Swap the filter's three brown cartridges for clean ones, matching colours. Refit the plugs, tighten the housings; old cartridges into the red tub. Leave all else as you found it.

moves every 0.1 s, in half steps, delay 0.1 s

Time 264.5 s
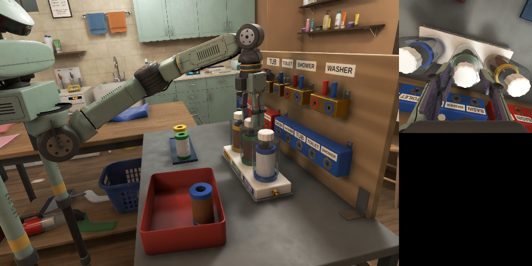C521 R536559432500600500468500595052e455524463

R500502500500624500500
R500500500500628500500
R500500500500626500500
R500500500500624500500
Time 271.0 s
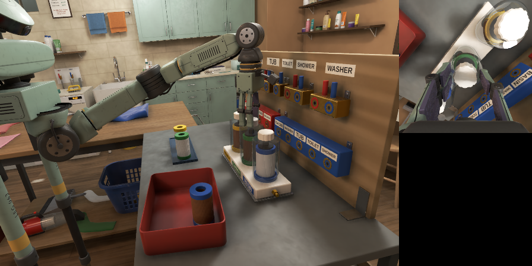C521 R536558432500600500571500571052e456527463

R500500500500624500500
R500498500500626500500
R500500500500626500500
R500500500500624500500
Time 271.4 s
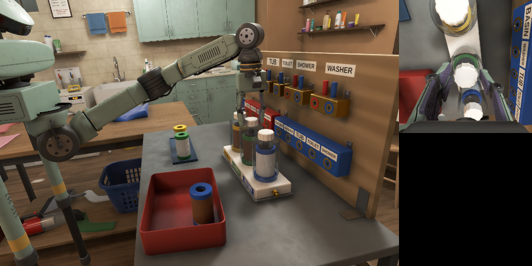C521 R536558432500600500600500490052e457529464

R500502500500616500500
R500500500500600500481
R500500500500562500500
hold
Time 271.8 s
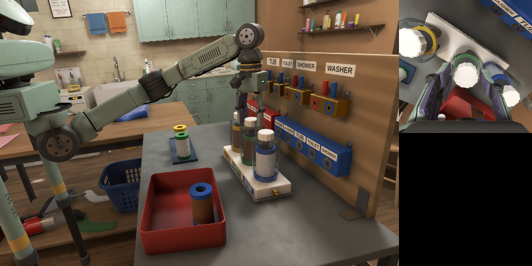C521 R536559432500600500561500421052e457530464

R500500500500504500500
hold
hold
hold
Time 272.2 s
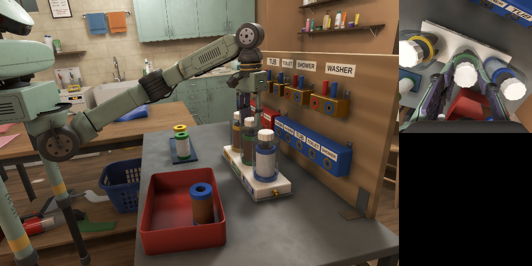C521 R536559432500600500552500415042e458530464

hold
R500500500500492500500
R500500500500460500500
R500500500500426500500
